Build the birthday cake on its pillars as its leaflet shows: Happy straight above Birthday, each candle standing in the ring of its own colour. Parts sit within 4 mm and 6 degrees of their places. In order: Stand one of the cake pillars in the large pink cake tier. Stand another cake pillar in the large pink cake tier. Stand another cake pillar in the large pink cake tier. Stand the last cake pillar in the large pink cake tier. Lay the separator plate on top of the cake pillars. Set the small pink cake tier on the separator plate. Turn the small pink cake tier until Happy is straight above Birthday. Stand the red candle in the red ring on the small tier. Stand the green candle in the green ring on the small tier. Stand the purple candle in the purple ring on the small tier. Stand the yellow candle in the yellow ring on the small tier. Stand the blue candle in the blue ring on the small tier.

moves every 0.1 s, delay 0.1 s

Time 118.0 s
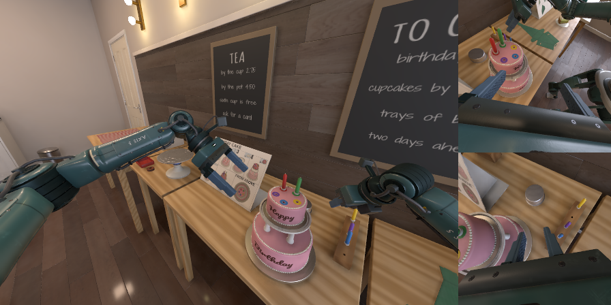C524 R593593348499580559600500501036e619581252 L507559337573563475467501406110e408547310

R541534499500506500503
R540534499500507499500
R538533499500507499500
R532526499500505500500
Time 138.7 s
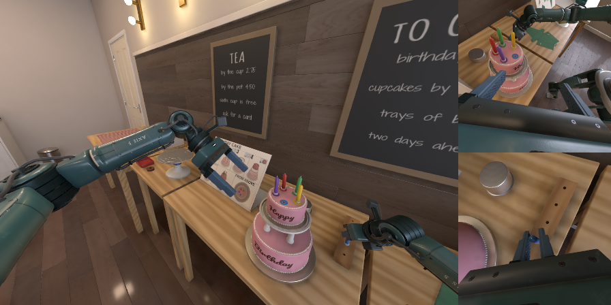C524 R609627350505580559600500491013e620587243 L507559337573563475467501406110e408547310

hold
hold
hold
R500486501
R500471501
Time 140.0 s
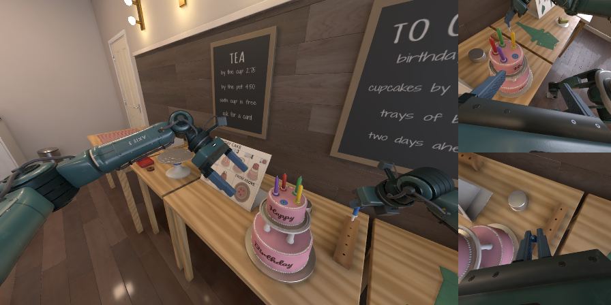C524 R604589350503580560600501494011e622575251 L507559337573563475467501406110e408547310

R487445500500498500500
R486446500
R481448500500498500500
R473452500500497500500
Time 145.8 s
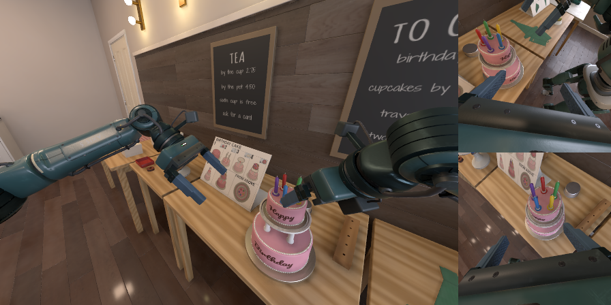C524 R543558317486579560597500523110e616549271 L491554325573563475467501406110e393546300

hold
hold
hold
hold
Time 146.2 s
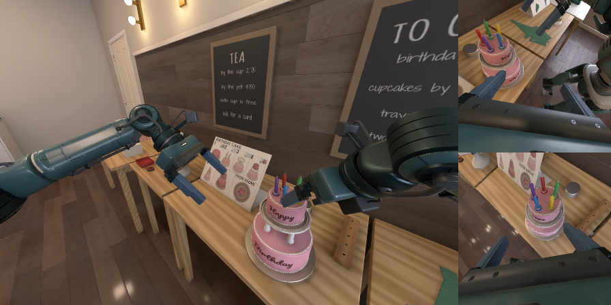C524 R543558317486579560597500523110e616549271 L491554325573563475467501406110e393546300

hold
hold
hold
hold
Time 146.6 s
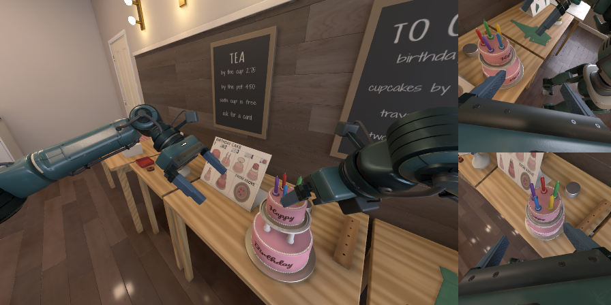C524 R543558317486579560597500523110e616549271 L491554325573563475467501406110e393546300

done
